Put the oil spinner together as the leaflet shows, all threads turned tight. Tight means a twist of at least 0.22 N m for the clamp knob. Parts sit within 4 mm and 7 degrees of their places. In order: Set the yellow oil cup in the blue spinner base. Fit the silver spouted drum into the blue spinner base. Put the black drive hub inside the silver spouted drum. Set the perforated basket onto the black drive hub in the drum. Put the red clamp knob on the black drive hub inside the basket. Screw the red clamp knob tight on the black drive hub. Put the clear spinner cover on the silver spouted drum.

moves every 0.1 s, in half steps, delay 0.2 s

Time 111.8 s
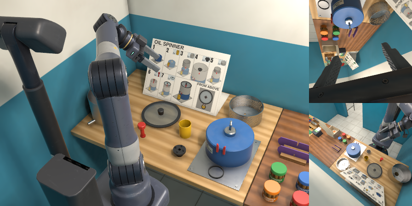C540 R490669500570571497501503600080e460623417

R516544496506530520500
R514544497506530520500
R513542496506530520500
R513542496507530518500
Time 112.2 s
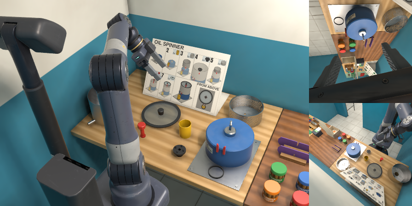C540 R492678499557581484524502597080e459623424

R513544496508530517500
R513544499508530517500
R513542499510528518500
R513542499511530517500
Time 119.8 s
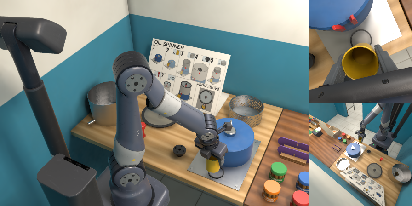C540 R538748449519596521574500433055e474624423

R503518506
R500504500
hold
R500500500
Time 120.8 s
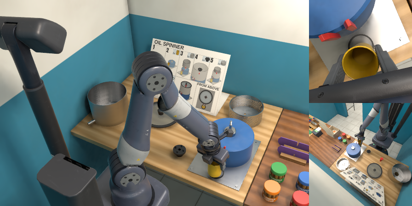C540 R540757451519596521574500433055e487628427

R501500501
R504502504
R507504507
R506504508500502500500
R506504508
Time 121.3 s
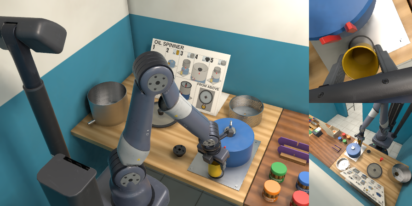C540 R541757452519596521574500433055e488628427

R506504508
R507504507501500501500
R504506504
R501510501
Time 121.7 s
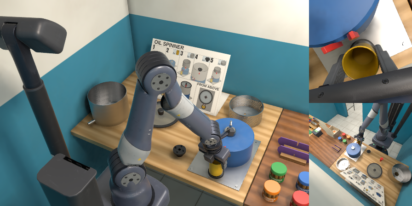C540 R542758454519596521574500432055e490629428

R500512500
R500510500
R500510500
R499510499
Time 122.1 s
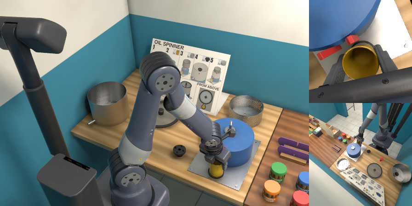C540 R543760454519596522574501432055e492630429

R499510499
R500500500
hold
hold
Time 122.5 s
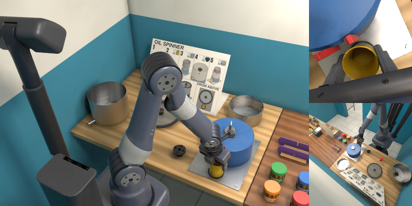C540 R543761454519596522574500432055e494630430

hold
hold
R500500500500500500518
hold
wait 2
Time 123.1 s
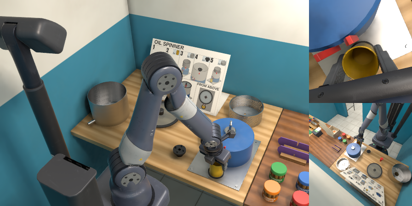C540 R543761454519596522574501432058e494630430

hold
hold
R492468492
R484436487
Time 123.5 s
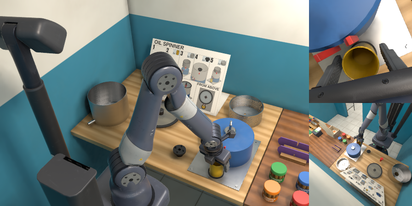C540 R543761454519596522574501432073e494631430

R467418496
R450422513500498500500
R433438538500496500500
R421456556501494499500
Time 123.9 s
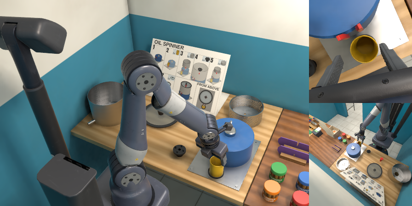C540 R538748453519596522574501432073e480626425

R416470566501494499500
R416474569501494499500
R416478572501494501500
R415480573501494501500
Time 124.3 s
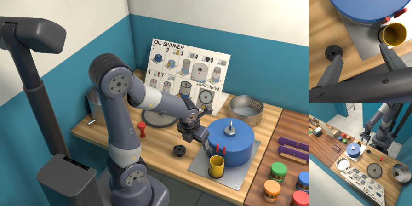C540 R521739465520595523576500435073e461623420

R415480573503494500500
R416480575503494500500
R415482576503494500500
R415484576503494500500
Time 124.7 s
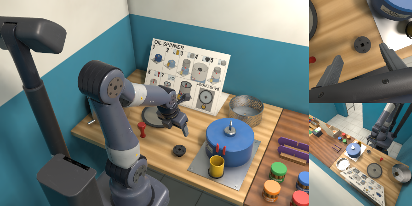C540 R502734481519595524579500438073e455623414

R415482576503494500500
R414482575501494501500
R415484576501494501500
R415484576501494501500
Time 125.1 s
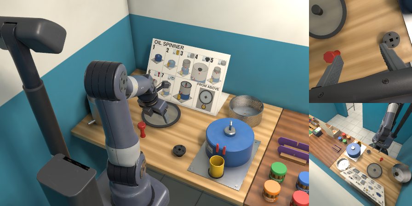C540 R484730496519595526581499441073e458623415

R415484576503494500500
R415486576503492500500
R415488576501492501500
R416490575501494501500
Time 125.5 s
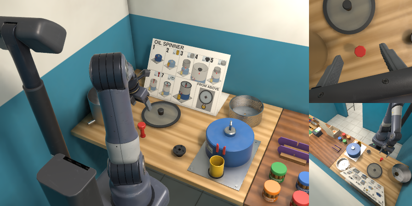C540 R465726512519594527583499445073e459623425

R416492578501494501500
R422498575503494500500
R439508561
R462516544501496501500
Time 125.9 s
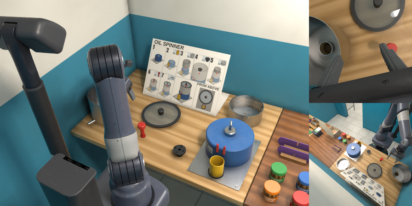C540 R447724529518594529586499449073e455626439

R484510524
R496502507
hold
R501500496500500500500
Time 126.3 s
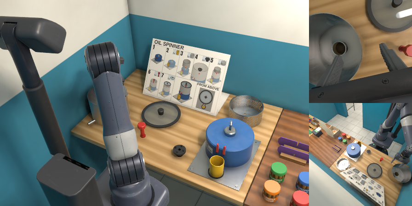C540 R440727537517594530587500451073e451629449

R503504497500500500460
R507524504
R513546513
R514558517
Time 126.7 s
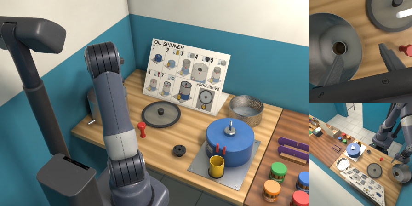C540 R440727537517594530587500451070e450629450

R514558517
R511552514
R508542511
R506522506
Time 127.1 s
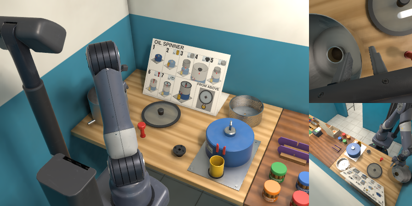C540 R443740541517594530587500450033e449632458

R504506501
hold
hold
hold
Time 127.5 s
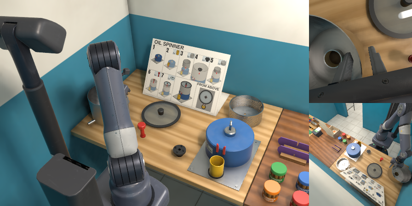C540 R443744542517594530587500451033e449635462

hold
R501498496
hold
hold
hold
R503498497500500500468
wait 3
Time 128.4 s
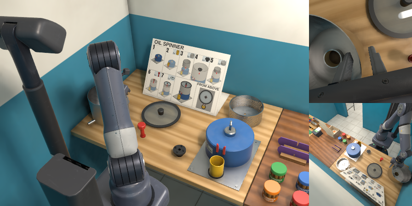C540 R444744542517594530587500451033e449634462

hold
hold
hold
hold
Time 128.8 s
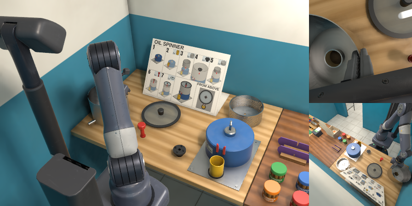C540 R444744542517594530587500450004e449634462

R501486499
R503460497
R508430494
R523410489
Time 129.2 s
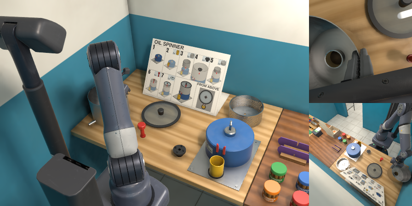C540 R444743542518594529587499451004e449634461

R544404479503498503500
R559412472503496503500
R574426466503494503500
R582440460501494501500
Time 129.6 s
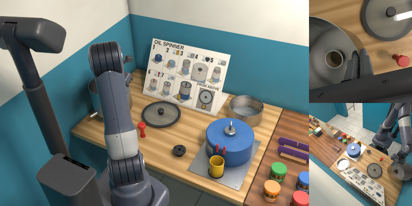C540 R451725539517594529588499452004e453629451

R588450458501494501500
R591458458501494501500
R593464458501494501500
R596468455501494501500
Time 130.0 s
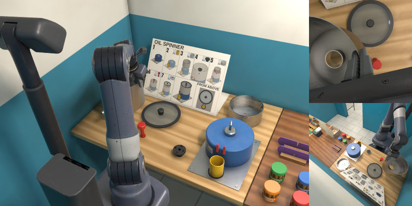C540 R468713531515594530590499457004e459625437

R595474453501494501500
R596478455501494501500
R595478456501494501500
R596478455501494501500
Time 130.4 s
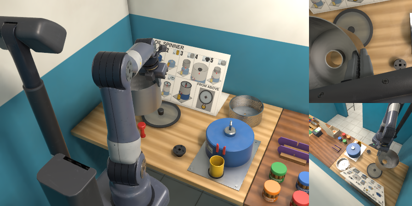C540 R487708522514594530592499462004e461623427

R596478455501494501500
R596478455501494501500
R595478456501494501500
R595478456501494501500
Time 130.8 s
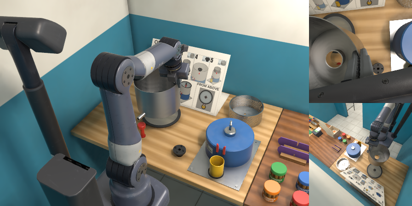C540 R510703512512594532595499468004e462623423

R598478456501494501500
R596478455501494501500
R596480455500494503500
R595480456500494503500
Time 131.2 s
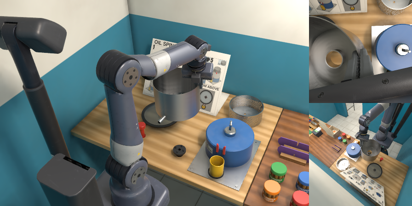C540 R528699504511594532596498472004e465624425

R595480456501494501500
R595482456501494501500
R596482455501492501500
R596486455501492501500
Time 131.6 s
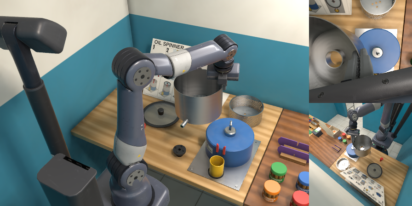C540 R552695493509594533598499478004e475625429

R592490456501494501500
R586494459501496501500
R571500466501496501500
R548510475
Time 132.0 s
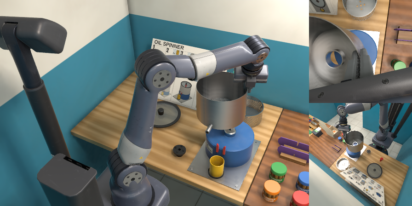C540 R573693483507594534599499484004e489629432

R525512486500498503500
hold
R499498499
hold
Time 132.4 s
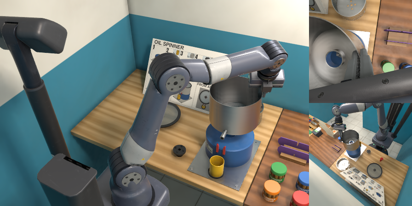C540 R583695479506594534599498487004e499633432

hold
R496496499501500504500
R496500499
R493518501501504507500
R490538504501506507500
R490550504501504507500
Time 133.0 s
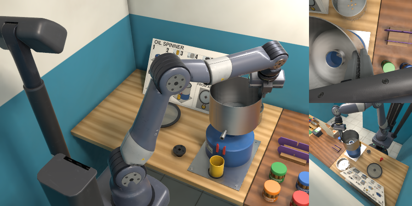C540 R582695479506594534599499487004e499633432

R493554501
R496548499
R497536497
R497518497
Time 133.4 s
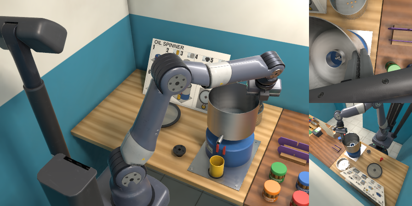C540 R581706480505594535599501484004e500634433

hold
hold
hold
hold
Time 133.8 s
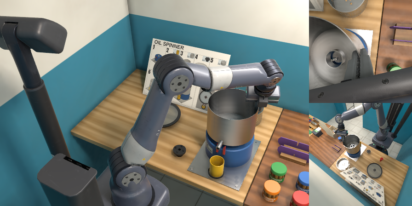C540 R581712480504594534599501484004e501635433

hold
R494496500501500504500
hold
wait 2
R499496499
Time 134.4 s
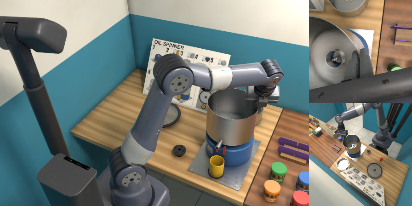C540 R581712480504594535599502484004e501635433

R500496500500498500500
R500498500
R497502500501498501500
R497506500
R499508499
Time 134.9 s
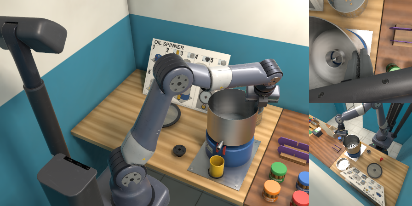C540 R581712480505594534599500485004e501635433

R499508499
R497508497
R496508499
R496508499
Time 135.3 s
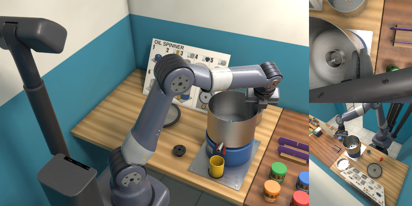C540 R582714480505594535599500485004e502635434

R497506500
R499506499
R499508499
R497508497
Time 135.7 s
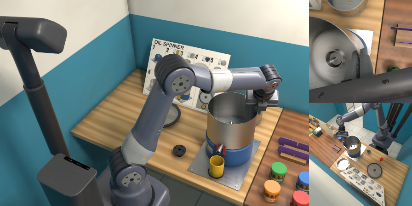C540 R581717481505594535599500485004e502635434

R496504499
hold
R497504500
hold
R499496499
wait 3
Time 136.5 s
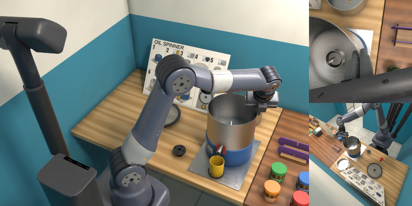C540 R582718480505594535599501485004e503636434

hold
R497500500500500500523
hold
hold
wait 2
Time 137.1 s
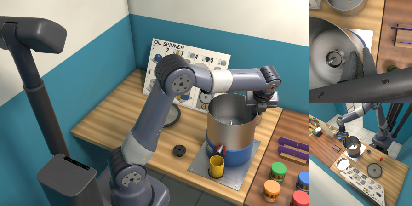C540 R581718481505594535599500485017e503636434

hold
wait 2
R497474489500500500540
R493450479500502500540
R475434475497506500540
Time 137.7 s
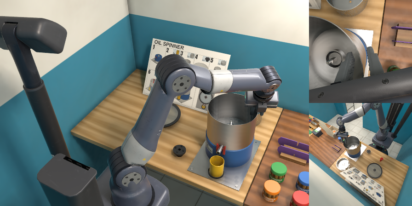C540 R581718480505594535599501485027e503636434

R453434479494510500538
R426448489490516501500
R405468498487520504500
R397482504487524504500
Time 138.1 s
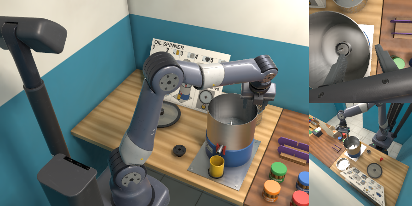C540 R574704476507595532598500479061e494631431

R395488506487524504500
R397492507486524506500
R398494508486524506500
R397502510487524507500
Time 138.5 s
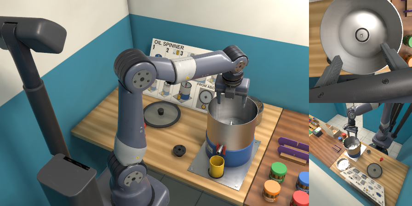C540 R552701476508597521593500463076e476625427

R398510508487524507500
R401526508489524508500
R404540508489522508500
R417558507492520508500
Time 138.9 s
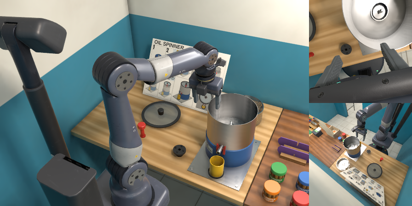C540 R530702478507599510584499446076e463623422

R431572507493518507500
R443584506494514506500
R456592504496510504500
R469598503499506504500
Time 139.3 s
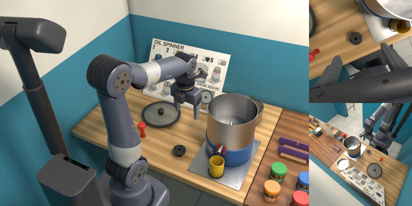C540 R512716480503600502576499435076e460623420

R479600501499504504500
R487600501
R493598501
R497578500500502500500
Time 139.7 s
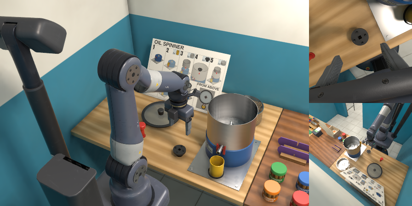C540 R506737481500600500573500431076e466624428

R499556499
R499530499
hold
hold
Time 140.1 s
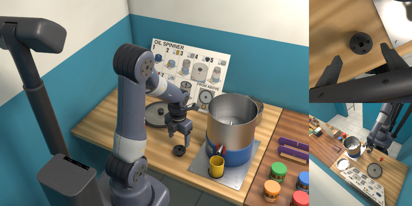C540 R505753481500600499572499430076e474627439

hold
hold
R503500500
hold
R503500500
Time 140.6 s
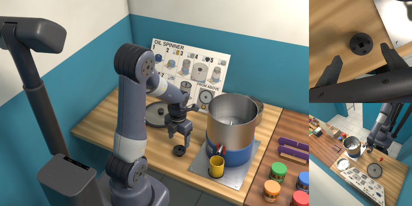C540 R505753481500600500572500430076e475627440

hold
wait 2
R499518496
R497538494501500501500
R499550496
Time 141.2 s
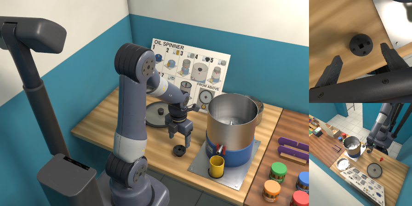C540 R506753481500600500572500430076e475627440

R499548499
R499542499
R499534499
R501518499
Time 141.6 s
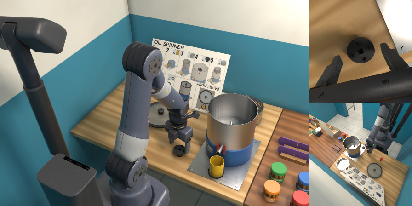C540 R505763480500600500572500430076e481630447

hold
R500500500
hold
R500500500500502500460
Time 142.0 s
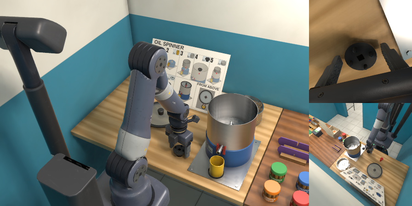C540 R505767480500600500572500430076e484632451

R500498497500502500460
R500498497500500500460
R500498500500500500460
R500500500500500500460
